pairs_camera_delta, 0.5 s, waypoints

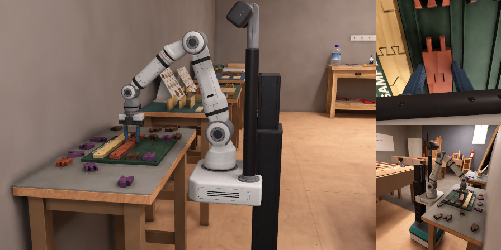R -259 66 1925, 0 98 21, 98 3 -17, 43. Base. Camera 505, 0 -98 -21

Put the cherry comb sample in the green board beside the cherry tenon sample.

position x=+0 y=+5 z=+1 grip=-9
